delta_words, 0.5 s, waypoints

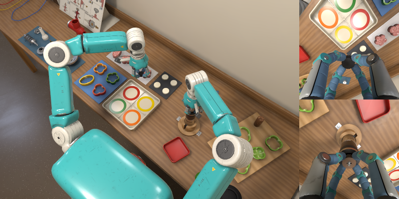R 125 982 527, -1 100 0, -77 -1 64, 23, tips 0 -18 123, 17 0 124, 0 19 124, -19 0 124. L -97 917 686, 0 100 1, -78 -1 62, 20, tips 0 15 123, 17 0 122, 0 -18 123, -16 0 123. Base. Camera 1166, -5 86 51, 100 6 0

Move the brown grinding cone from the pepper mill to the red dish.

R up 39 away 1 tipaway 0 close 18t500513495i485500492m500483492r516500492 L up 1 close 15t500491495i486499493m502516492r513499493
